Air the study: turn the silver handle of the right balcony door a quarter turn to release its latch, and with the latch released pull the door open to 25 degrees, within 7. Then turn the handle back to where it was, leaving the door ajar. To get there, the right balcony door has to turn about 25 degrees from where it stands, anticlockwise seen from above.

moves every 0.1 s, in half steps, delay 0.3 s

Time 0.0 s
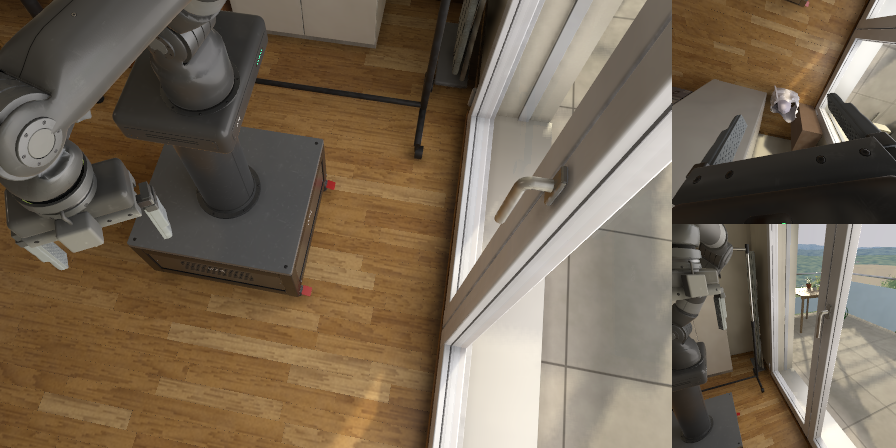C567 R432640307498600495594504532110e474597400

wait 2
R502504499500496500500
R505508496499490498500
R508514494500482497500
R511520492500476497500
R516526488499468496500
R521530487498462494500
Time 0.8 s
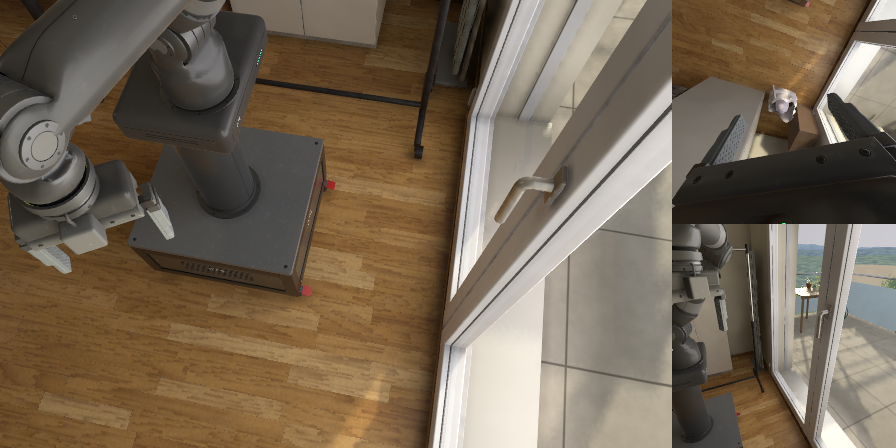C567 R433641306499600495593503537110e474597400

R525534487498456494500
R532538486497450492500
R538540487494444492500
R543542488491438492500
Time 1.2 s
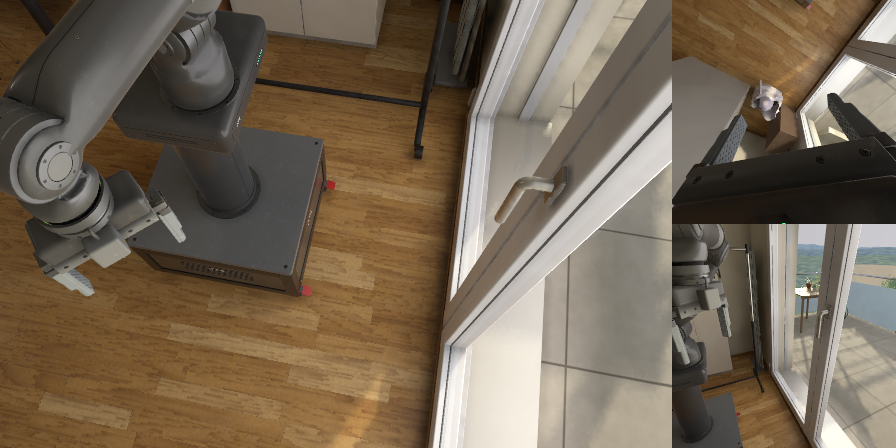C567 R437647304503600495581500559110e471595400

R552544489491432492500
R561542492488428491500
R566540496486426491500
R573538501483422490500
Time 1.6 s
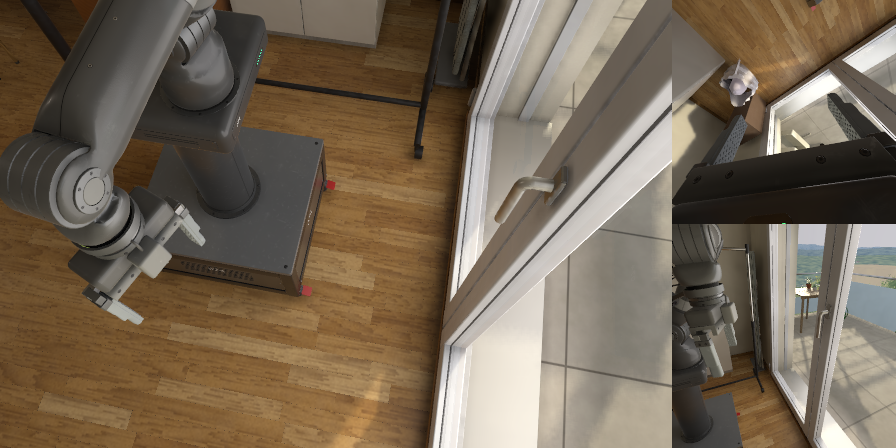C567 R445656301511599494550500587110e466592401

R580536504480418490500e467482512
R586530509476416491500e463480514
R591522515473416490500e465482516
R595518522470416493500e469484518
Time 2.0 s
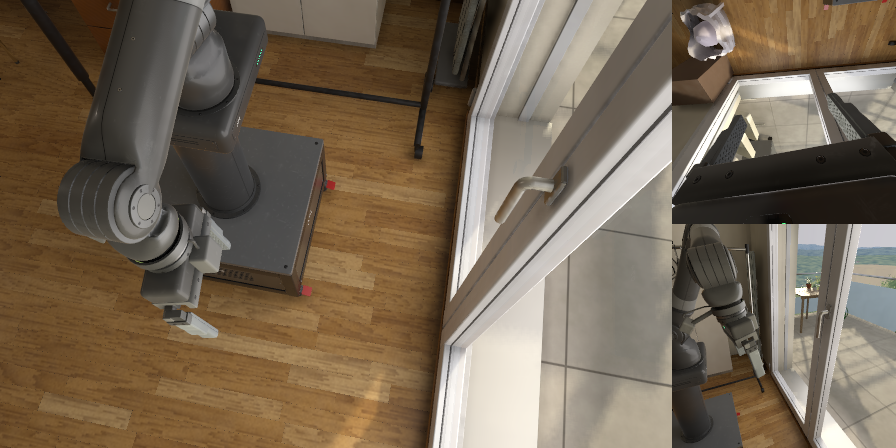C567 R460664301522597493496508600110e462589403

R596512526467416492500e467484519
R598506532464416492500e467484519
R596500536461416491500e467484519
R596494543458418494500e468486521
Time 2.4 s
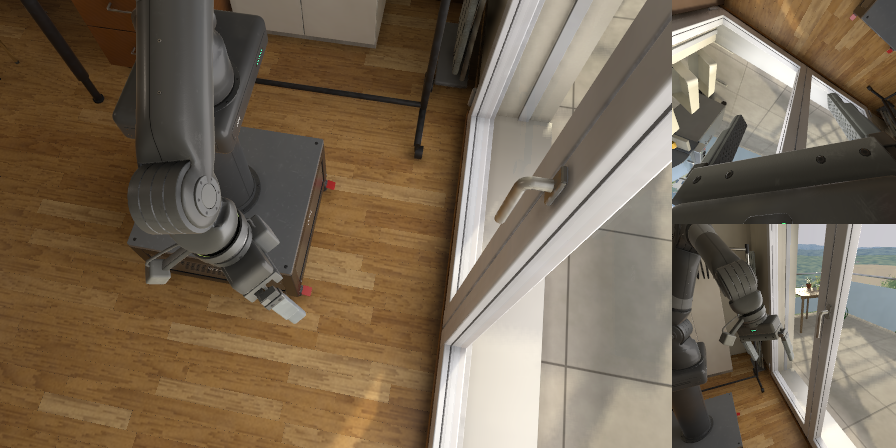C567 R479669304533594490441529576110e455586406

R592490547456422495500e469486523
R588484549456426495500e471488521
R583482548456430498500e473490520
R578480549454432499500e475490521
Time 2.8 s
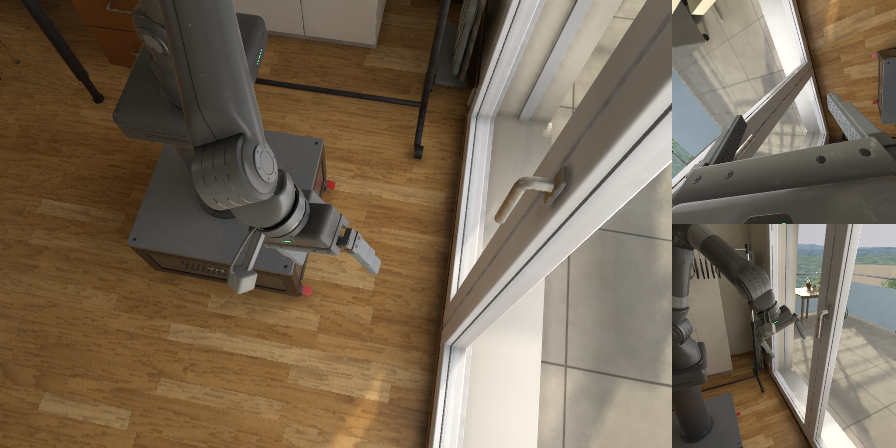C567 R499669313545588487414547519110e448583410

R572480547454438499500e479492518
R566480546457442499500e480492520
R560480548457446499500e481494519
R553478545460452500500e481494519
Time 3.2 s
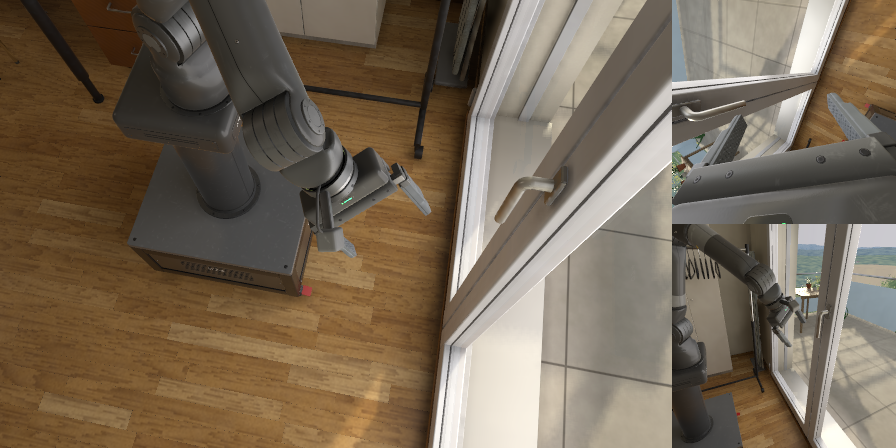C567 R517665323554583484420544460110e442580414

R546478543463458500500
R541482539466462500500
R537482537470466500500
R531486532474472502500
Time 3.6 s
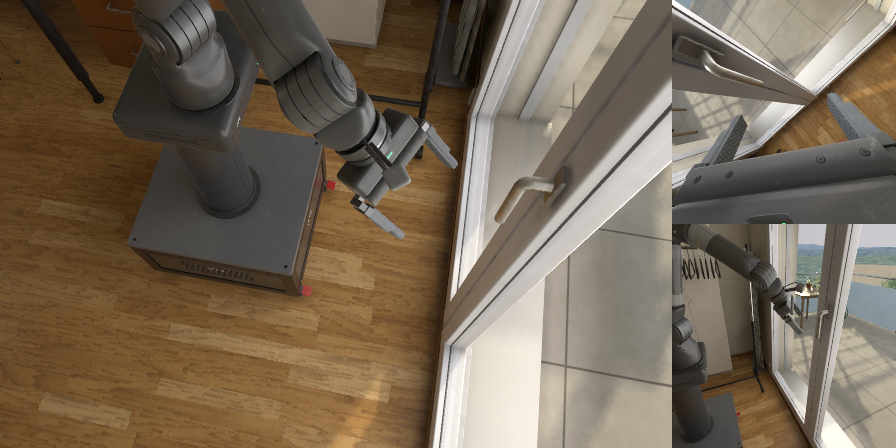C567 R529661332560577481442526423110e438579418

R525488527478478501500
R518490521483482500500
R511492515487488499500
R507494510493492500500
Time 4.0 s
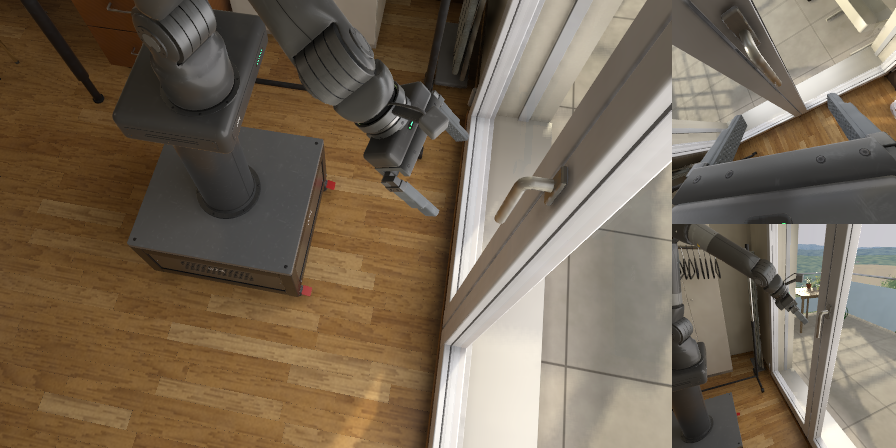C567 R536657340564574479462507408110e436578421

hold
R503498500
hold
R500500500
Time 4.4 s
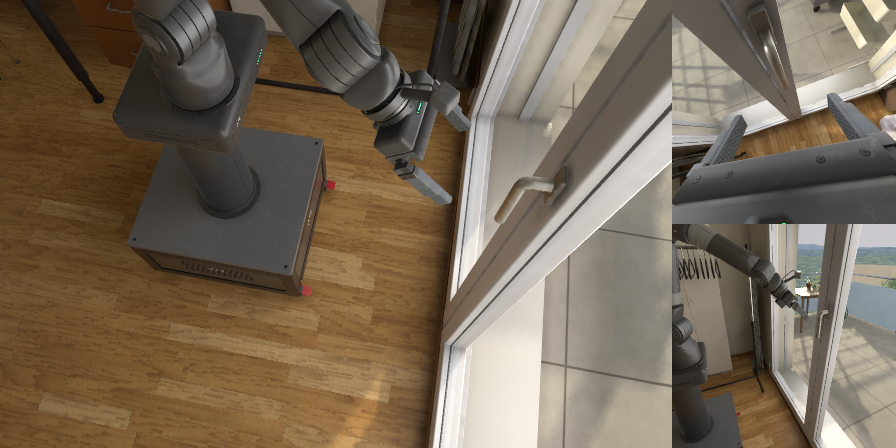C567 R538656343566572479469500405110e435578423

R500502500500500500460
R512512496500500500460
R531526492500500500460
R548540487500500500460
R557550486500500500460e550516456
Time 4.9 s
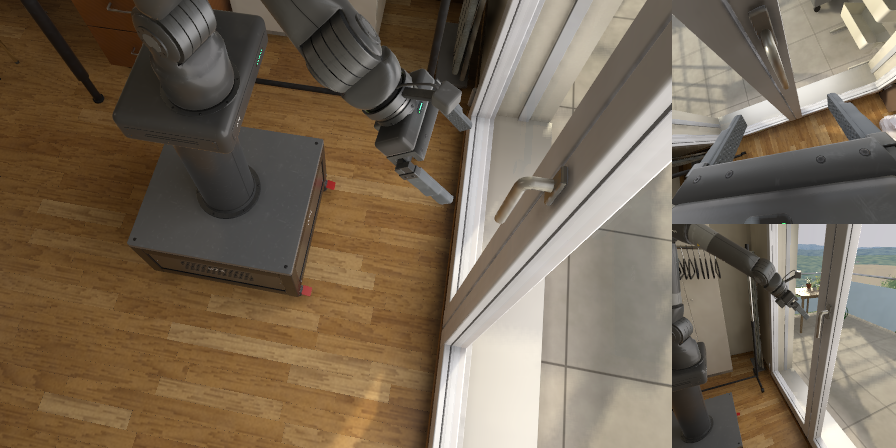C567 R539656343566572479469500405110e435578423

R563556484500500500461
R561556482
R563556484
R560556483
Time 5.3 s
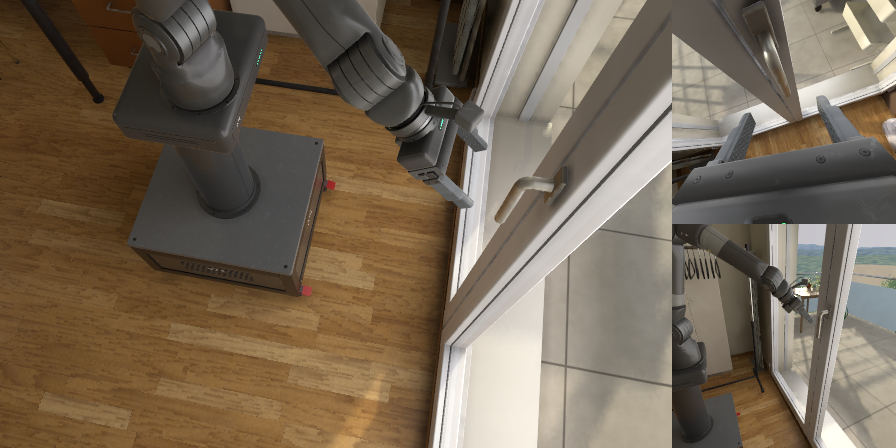C567 R548664340566572479470500405080e443580417

R548546487
R533532491
R515516494
hold
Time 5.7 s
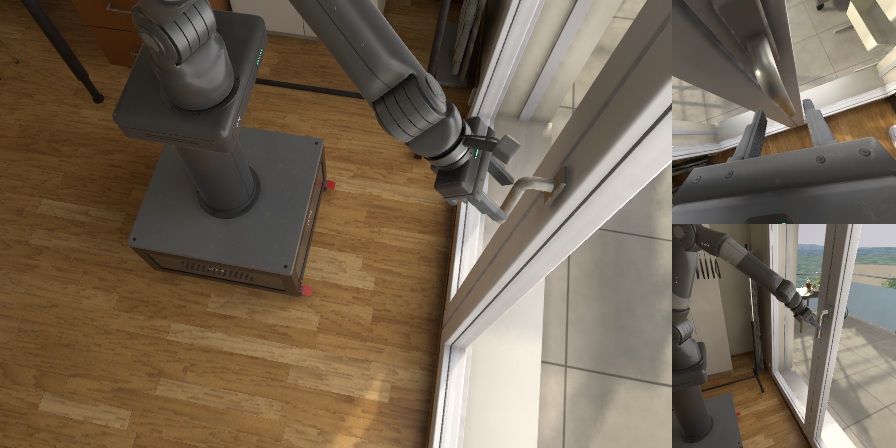C567 R561676337566572479470500405050e455586407

hold
R500498500500500500460
R500498500500500500460
R500500500500500500460
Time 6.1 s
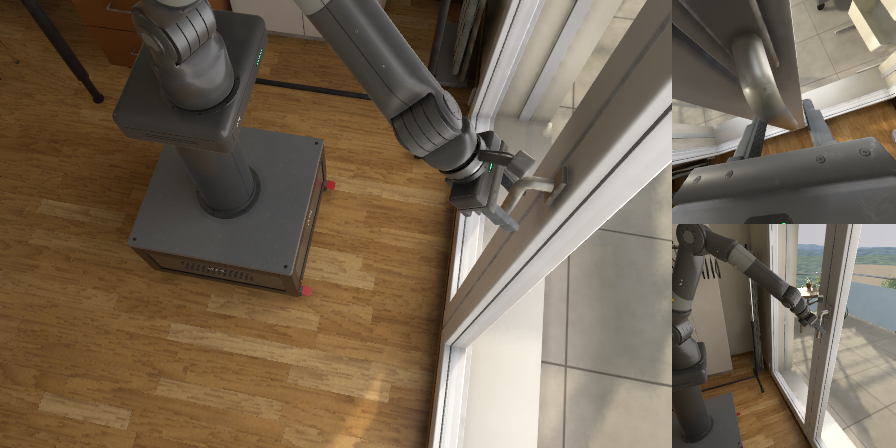C567 R565680335566572479470500405050e459588404

hold
hold
R500498500500500500460
R500498500500500500463
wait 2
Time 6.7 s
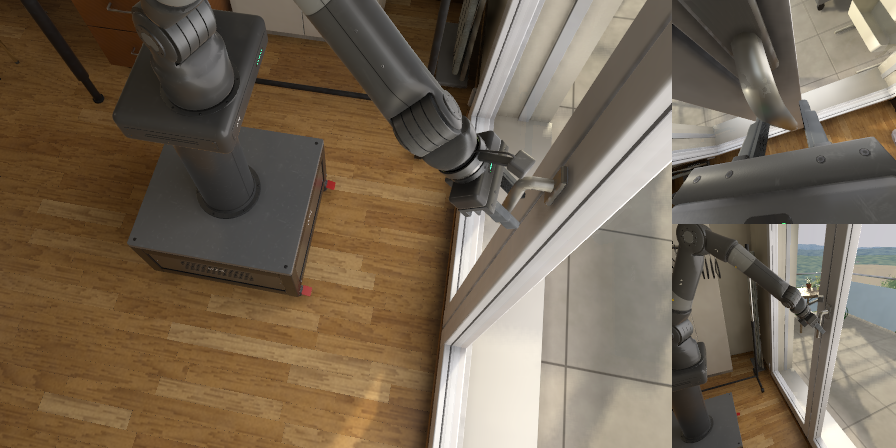C567 R565680335566572479469500405037e459588404

hold
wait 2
R499498496491500502500
R497498485481500504500
R494496475468500506500
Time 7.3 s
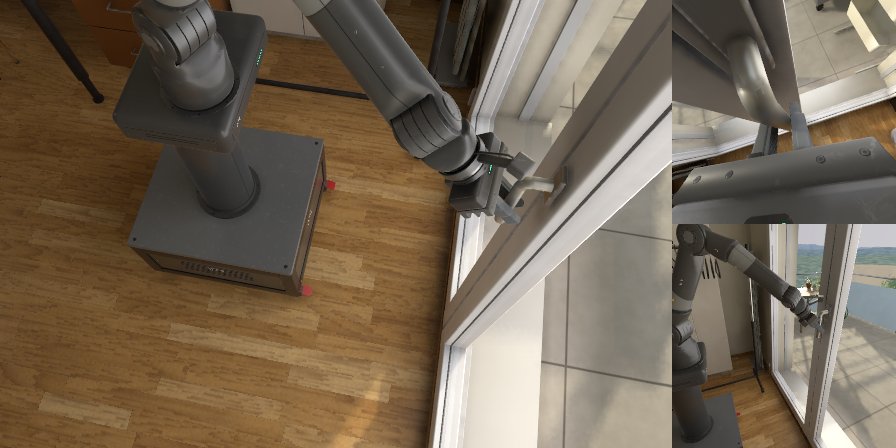C567 R565680335566572478469500405018e459588403

R494494468460500510500
R492492466457500509500
R492490469457500509500
R492486469457500509500
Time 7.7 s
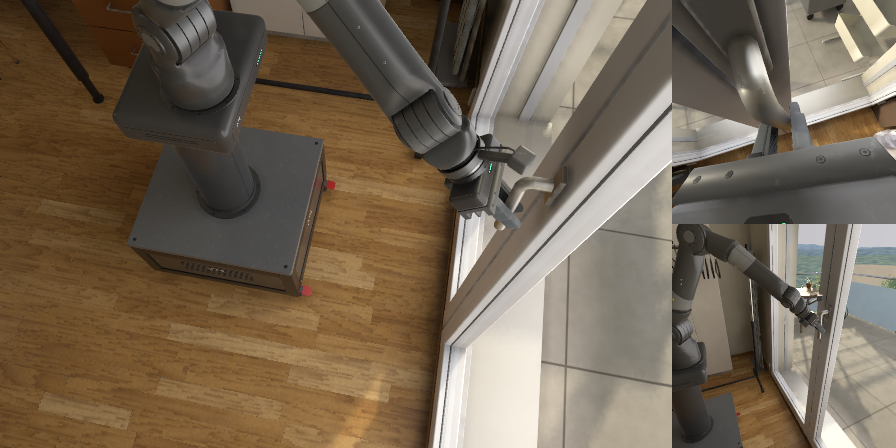C567 R564680331564570469470486406018e460588404

R493484470459500508500
R493482470459500508500
R493480473459500508500
R493478473460500510500
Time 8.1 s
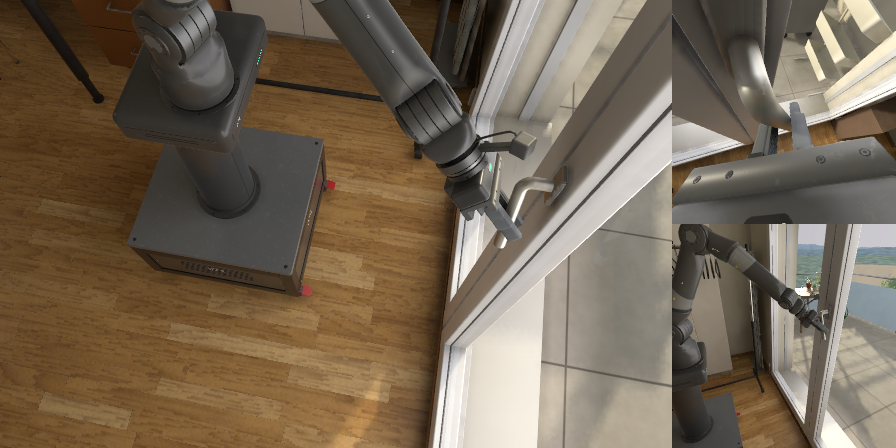C567 R563678325560562450471458414018e462588408

R492478476460500510500e518504514
R493476478460502510500e515504511
R495474479459502508500
R496472481459500508500
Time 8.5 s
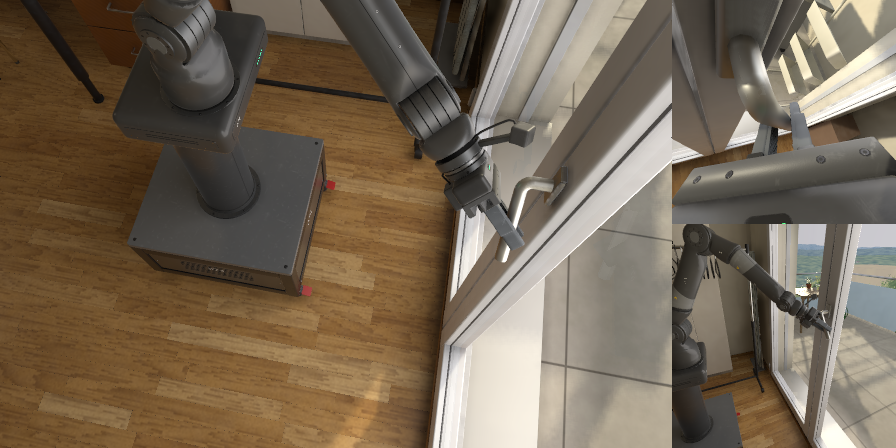C567 R562674320557549434475434429018e465588412

R495472484460500510500
R497470485459500508500
R498470487459500508500
R497468490459500508500
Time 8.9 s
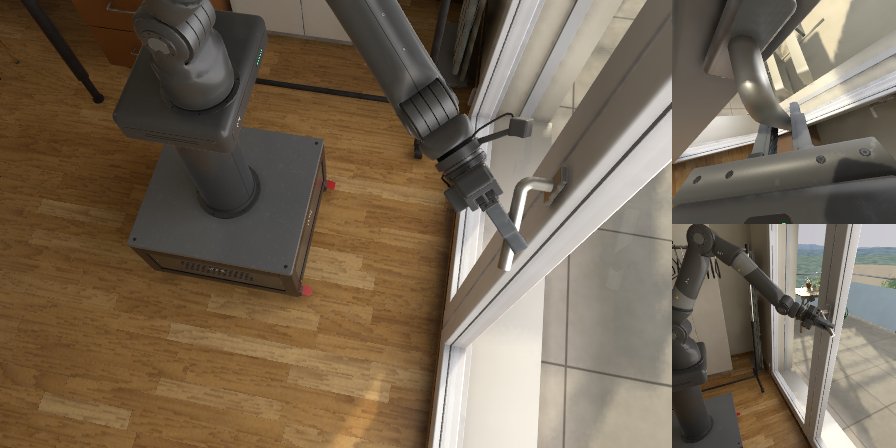C567 R561669316555532423479416450018e468589413

R498468491459502508500
R498466494459502508500
R499468496462500508500
R499474498468500506500
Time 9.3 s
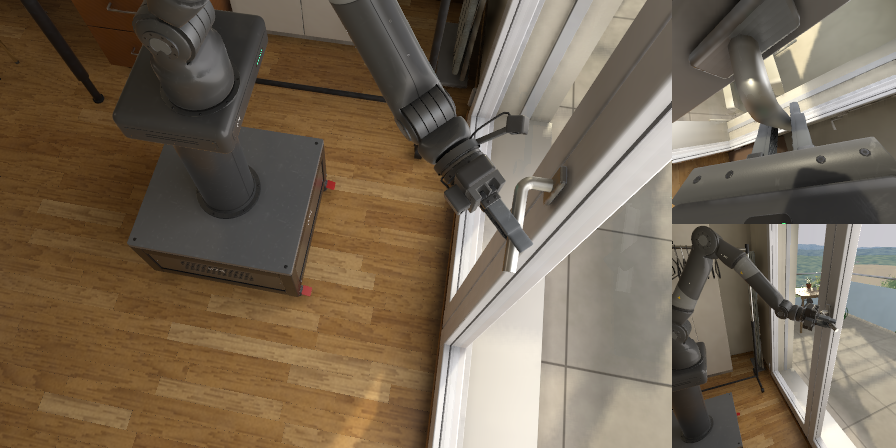C567 R560663313554512417484404476018e472591414

R497480500476500505500
R487488502487498502500
R474496505496496501500
R449496508497492500500
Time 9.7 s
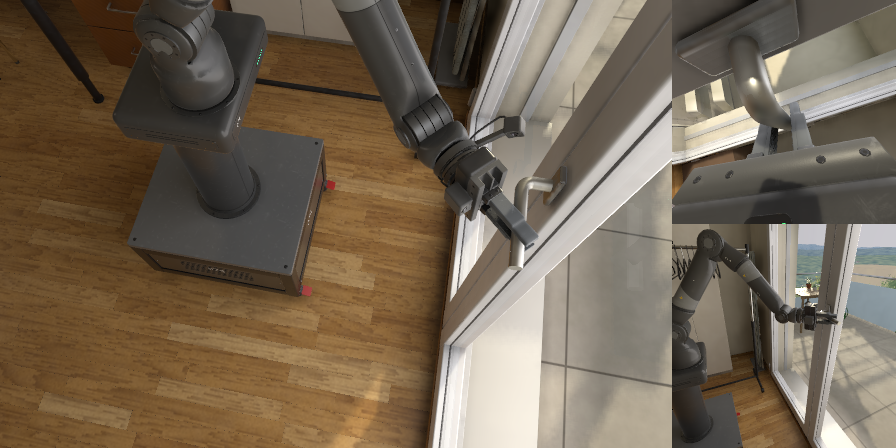C567 R560657313553494416489401500018e476593415

R428496511497490500500
R407496512497488500500
R396496510498486501500
R392496508498486501500
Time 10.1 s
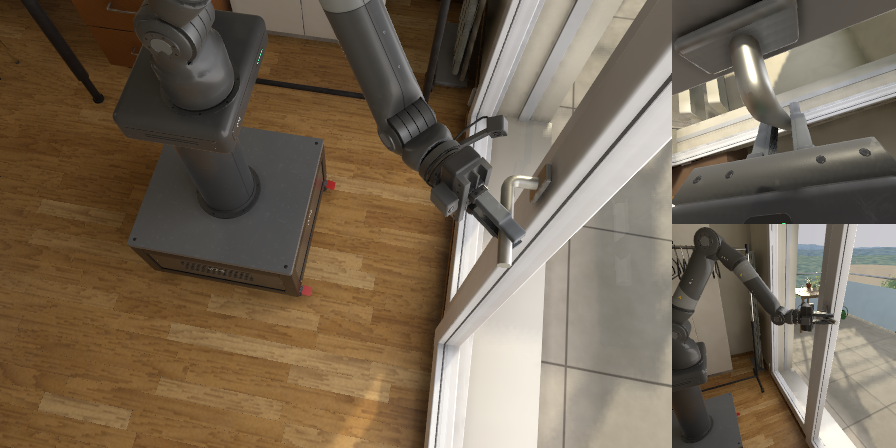C567 R554657313557492418490401502018e474592415

R395496505497486500500
R398496503497484500500
R401496501497484500500
R399496497497486500500
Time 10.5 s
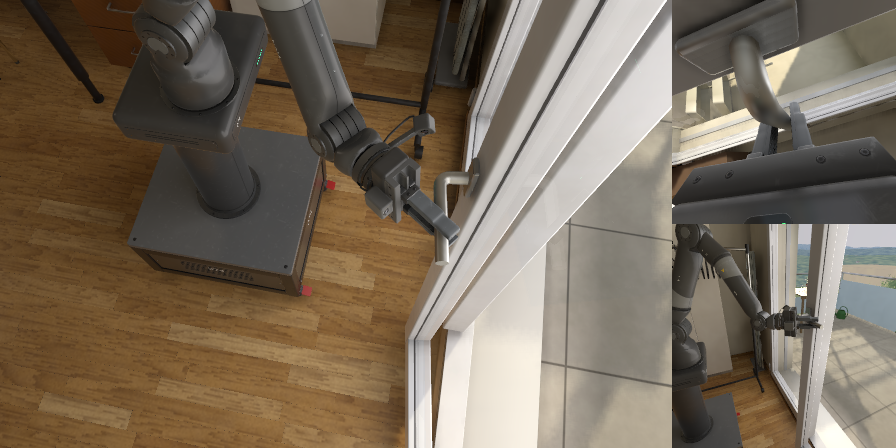C567 R533657315566492425490401501018e460586414

R396496494497486500500
R394496491497484500500
R396496490497486500500
R407496489497488500500
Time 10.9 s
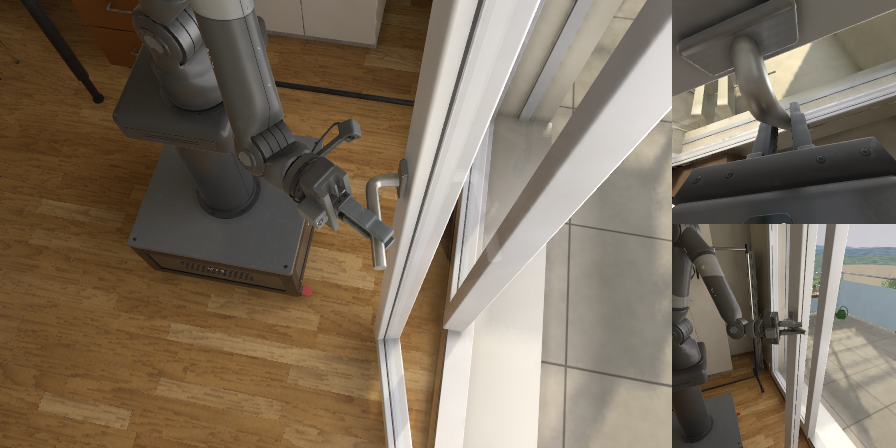C567 R512657314575492434489401500018e449582412

R423494490497490500500
R444494491497492500500
R459494495497494500500
R478494501
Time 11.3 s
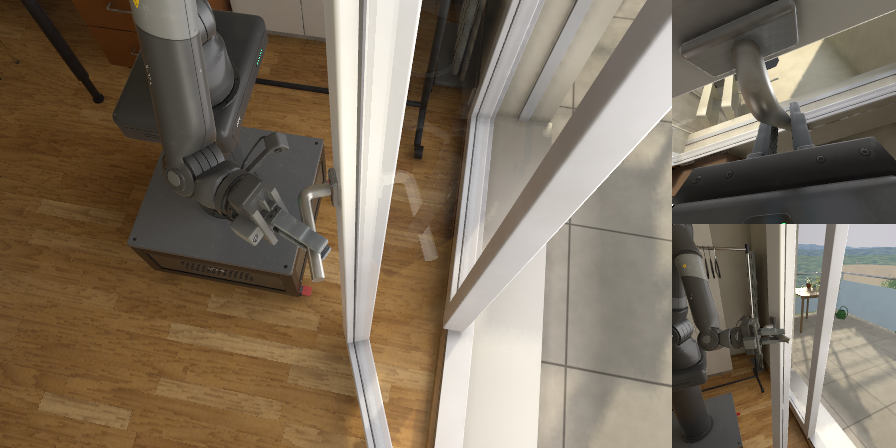C567 R491657311582492443490401498018e443582407

hold
hold
hold
R500502503506500501500
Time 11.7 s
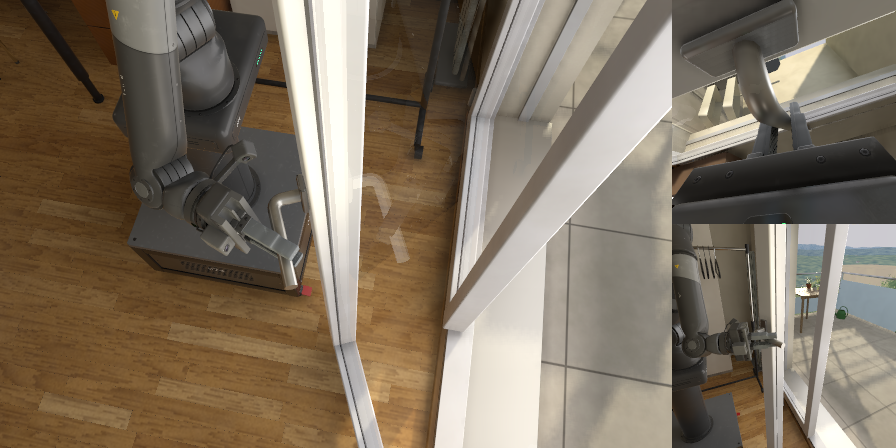C567 R484657309584493446490401498018e442583403

R498512501517500503500
R497524502532500506500
R497532502540500510500
R496534505543500511500
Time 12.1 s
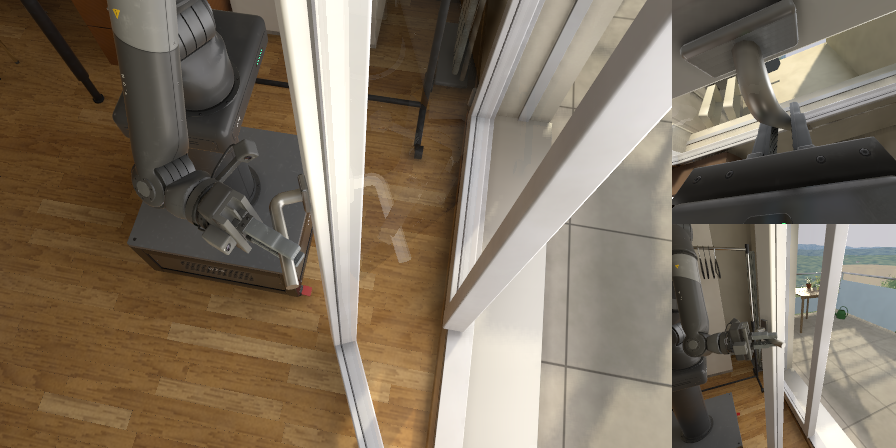C567 R485657309584493446490401497018e442583403

R496534508544500510500
R495534511544500510500
R495534514543500511500
R495532516543500511500
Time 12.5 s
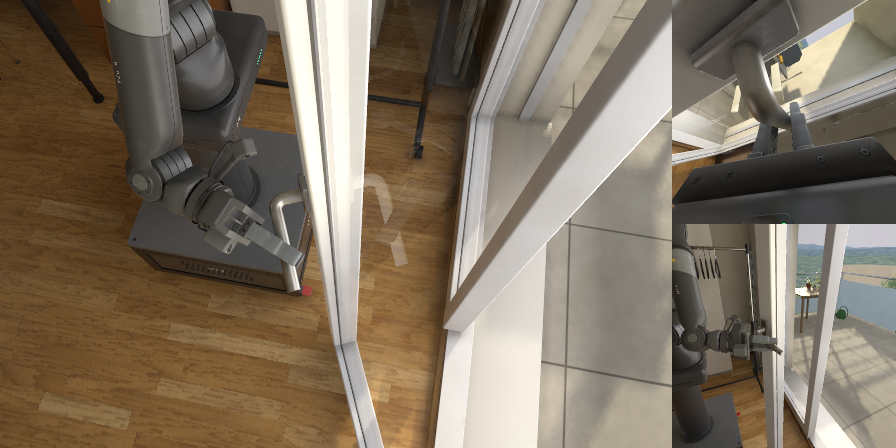C567 R484663310584512447495404472018e439581407

R494532519543500511500
R495530521541500512500
R495528524540500510500
R493526525540500510500
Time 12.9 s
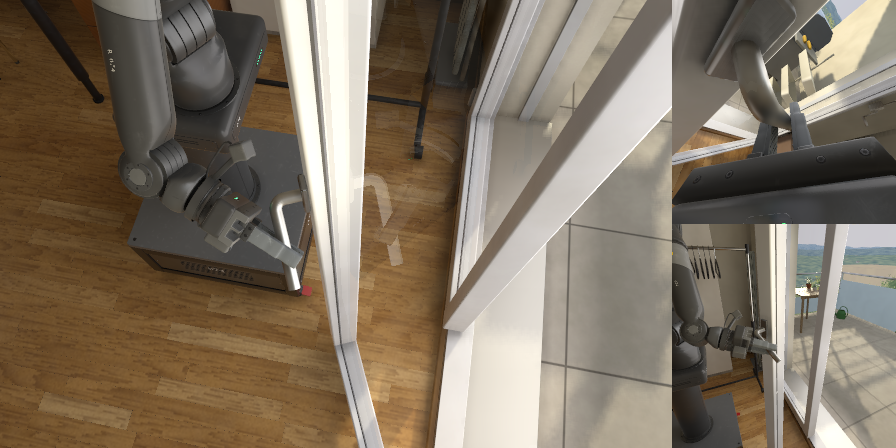C567 R484669312582532453501416445018e436580411

R493526528540498510500
R493522528540498510500
R493522530540500510500
R493518530537500510500
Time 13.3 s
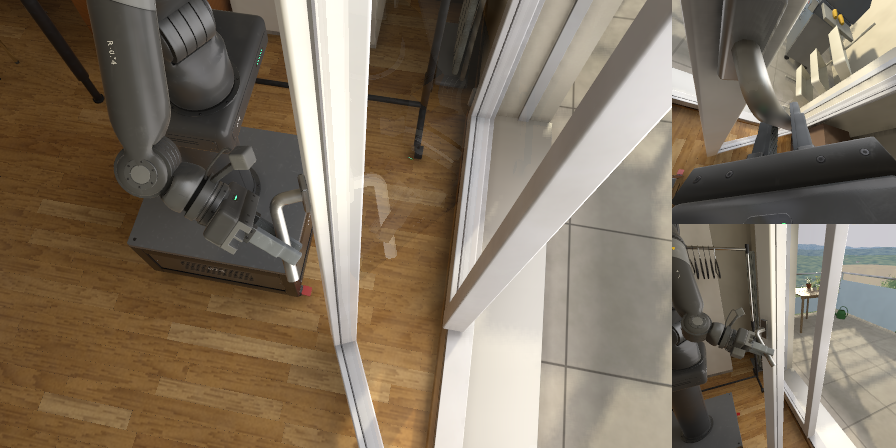C567 R483674316579549465506435424018e434579413

R494518532537500510500
R492514533537500510500
R493514535540498510500
R493510535537498510500
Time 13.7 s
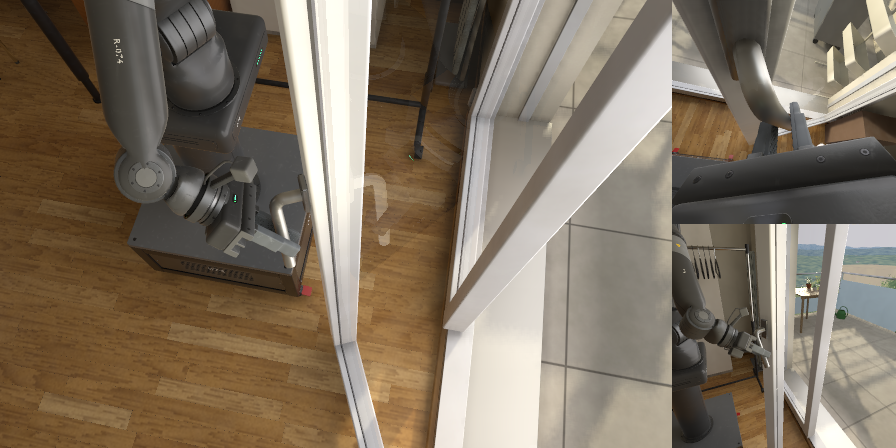C567 R481678321576562481510460409018e435579412

R493508535536500508500
R494506529529500509500
R497504522521498505500
R498504514510498503500
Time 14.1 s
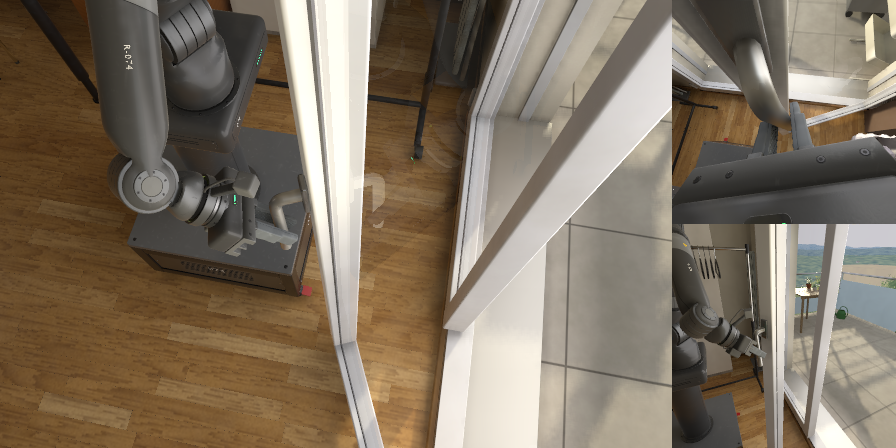C567 R480679328571570500512488401018e437580410

hold
hold
R500502507504500502515
R500500503
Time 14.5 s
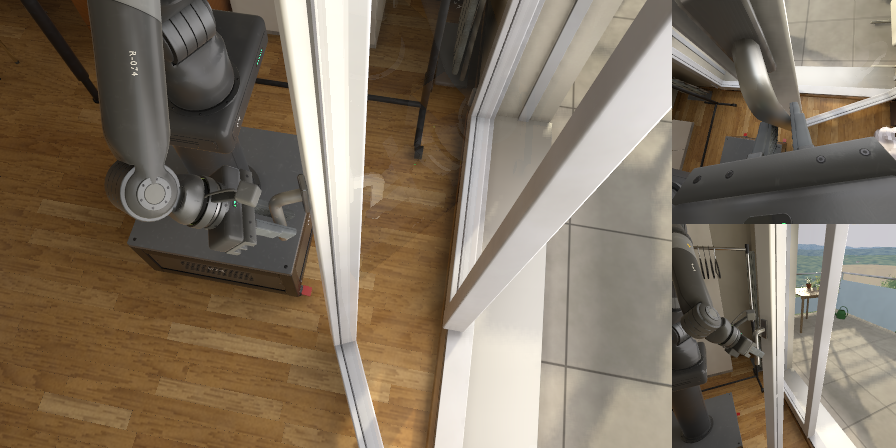C567 R479680330569572508512500401018e439581408

R501500502
R498498501504500502540
R485484496503500500540
R465464493500500500540
R446444490500500500540
R436432490500500500540
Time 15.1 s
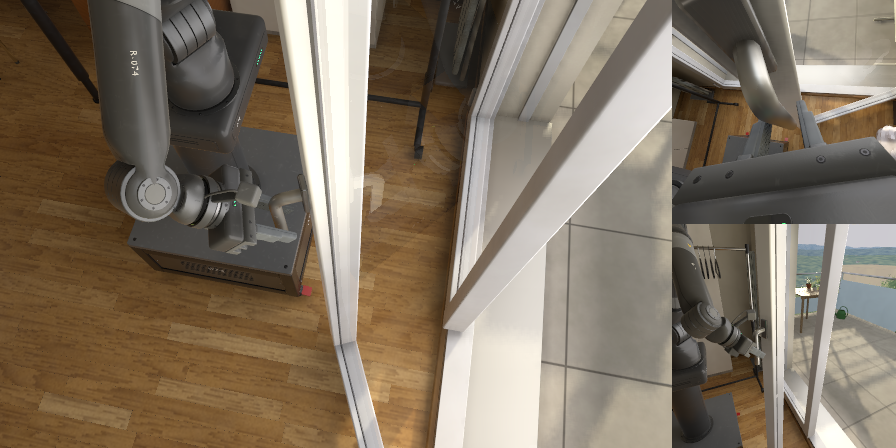C567 R479679330569572510512502401039e439581408

R433428490500500500540
R437432489500500500539
R451448491
R466464495
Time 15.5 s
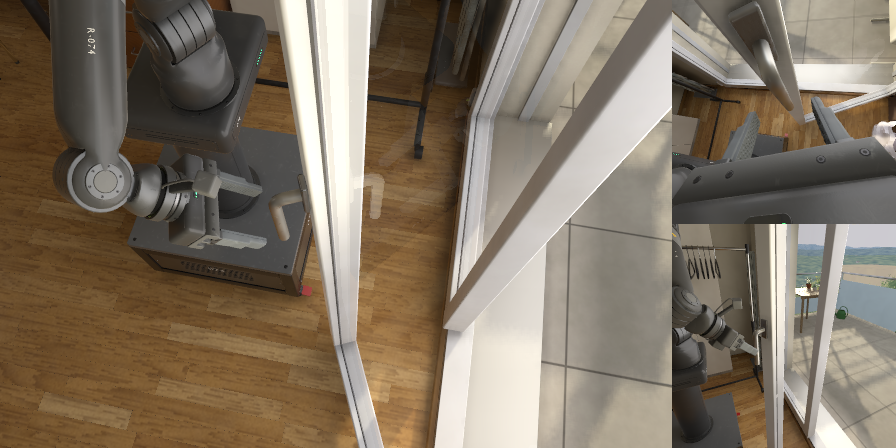C567 R467667328569572509512501401075e434580411

R483482497
hold
hold
hold
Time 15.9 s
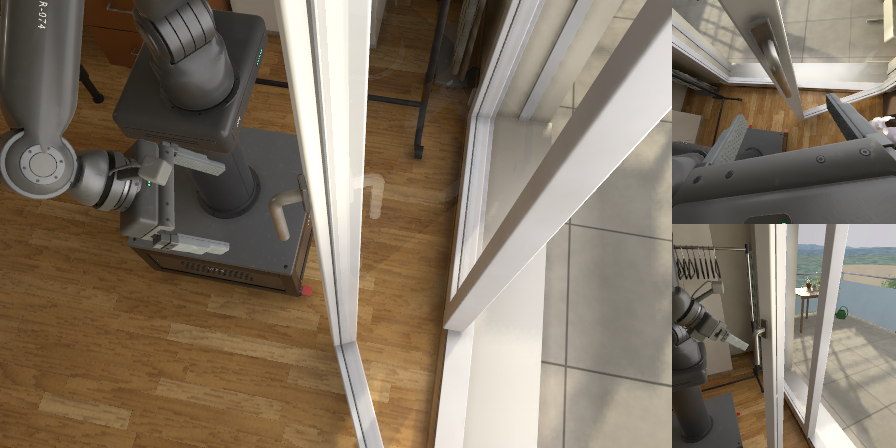C567 R458657327569572509512501401110e430579414

hold
hold
hold
hold
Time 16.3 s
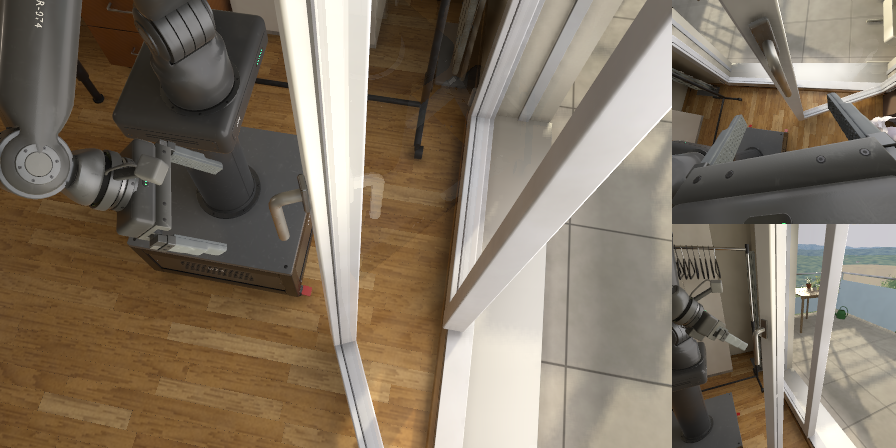C567 R458657327569572510512501401110e430579414

hold
hold
hold
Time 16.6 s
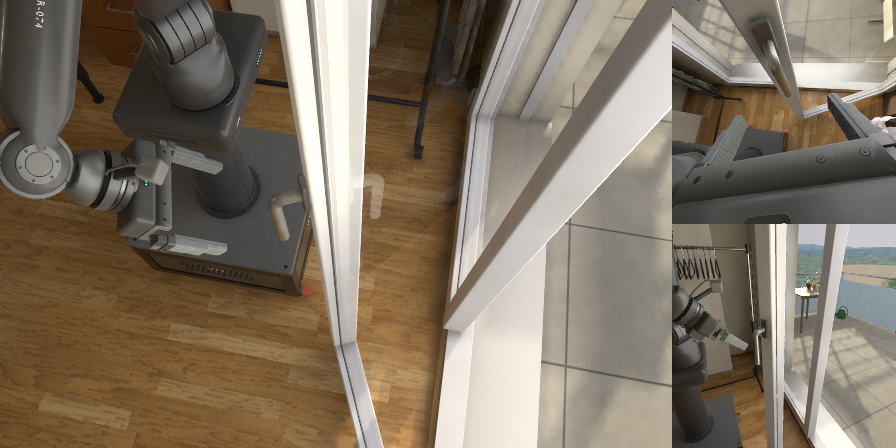C567 R458657327569572510512501401110e430579414

hold
hold
hold
hold
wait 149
done
